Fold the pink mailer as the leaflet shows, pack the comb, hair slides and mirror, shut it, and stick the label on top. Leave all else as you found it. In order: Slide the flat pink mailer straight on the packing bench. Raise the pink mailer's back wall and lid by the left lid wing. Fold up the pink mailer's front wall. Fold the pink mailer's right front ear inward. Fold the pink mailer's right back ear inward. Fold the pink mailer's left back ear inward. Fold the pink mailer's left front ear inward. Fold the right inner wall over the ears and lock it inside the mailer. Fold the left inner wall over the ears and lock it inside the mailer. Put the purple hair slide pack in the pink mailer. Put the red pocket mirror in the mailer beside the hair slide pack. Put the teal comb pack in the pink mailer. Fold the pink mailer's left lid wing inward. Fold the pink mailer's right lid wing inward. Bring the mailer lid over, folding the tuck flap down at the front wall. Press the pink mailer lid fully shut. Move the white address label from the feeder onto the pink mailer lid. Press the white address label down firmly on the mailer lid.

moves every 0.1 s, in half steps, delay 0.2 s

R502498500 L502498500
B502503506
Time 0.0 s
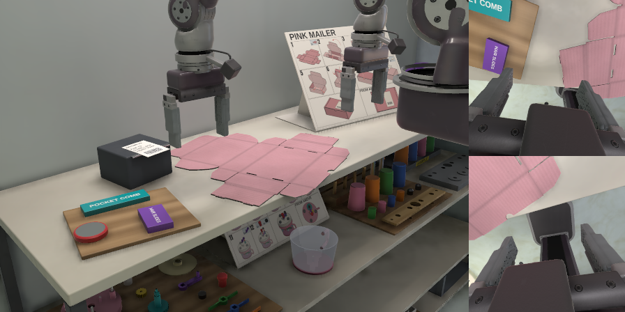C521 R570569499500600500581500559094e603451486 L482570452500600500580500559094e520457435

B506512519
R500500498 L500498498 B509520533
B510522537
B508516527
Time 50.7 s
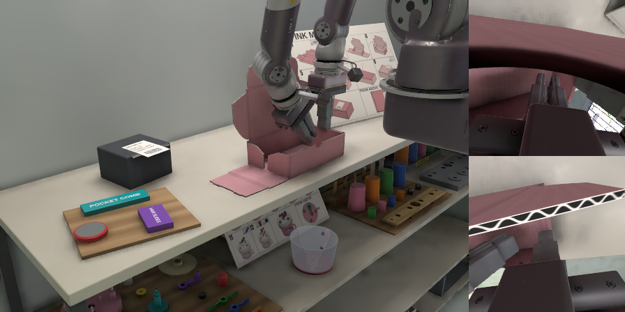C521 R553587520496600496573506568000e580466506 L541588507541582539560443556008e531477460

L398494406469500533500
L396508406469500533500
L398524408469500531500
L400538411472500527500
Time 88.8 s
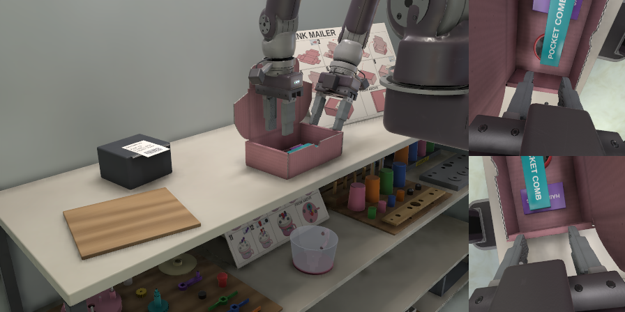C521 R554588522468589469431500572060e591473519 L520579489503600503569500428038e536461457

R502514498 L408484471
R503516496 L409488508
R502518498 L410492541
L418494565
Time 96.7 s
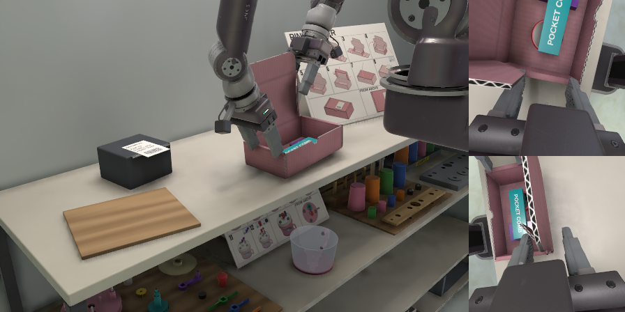C521 R535566528463587467433500575044e590465514 L515588484533589530570498428059e516473448

R552496537505502497500
R540464526516508489500 L504526501
R522424513528516481500
R501404506533522480500
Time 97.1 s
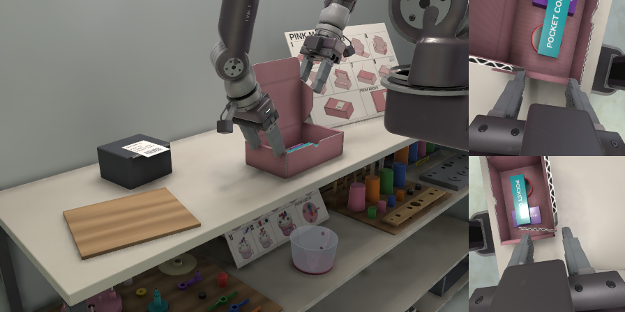C521 R545566533463587468434499575044e595463517 L516588485534589531570498428059e517473448

R480406508534524482500
R457416512531526486500
R436428512529526489540
R417452498522524494540
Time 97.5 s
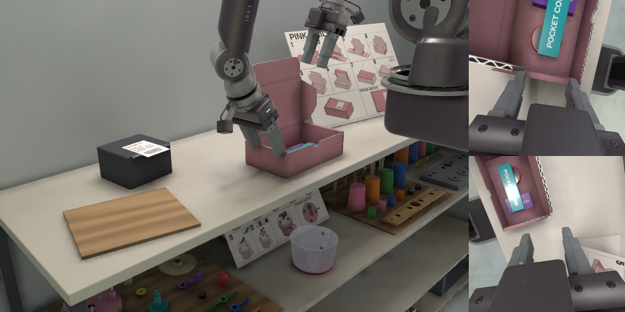C521 R547549536471595493445490583044e600448503 L516588485534589531570498428059e517473448

R406476479515522497538
R400490468508518500500
R407496467506516501500
R441498480504510501500
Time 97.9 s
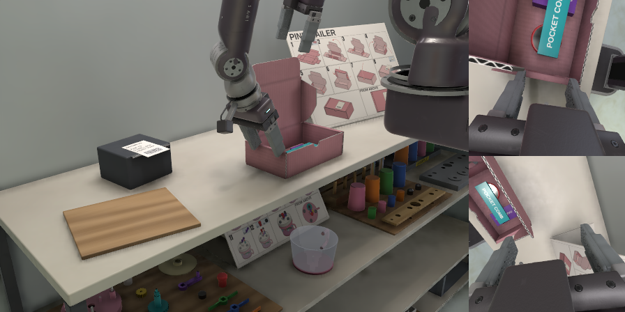C521 R531538535477597513459479589094e594446495 L516588485534589531570498428059e517473448

R477500491
hold
hold
hold
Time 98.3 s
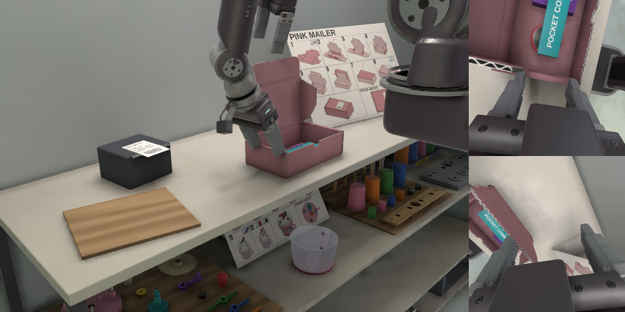C521 R518538530479596518466476591094e586451492 L516588485534589531569498428059e517473448

hold
R498502502
R497502504
hold
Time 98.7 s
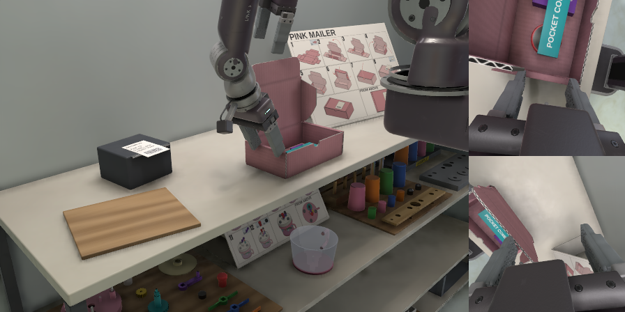C521 R519538530478596517466476591094e586451492 L516588485534589531569498428059e517473448

hold
hold
R502514502
R503526505500498500500
R504526503
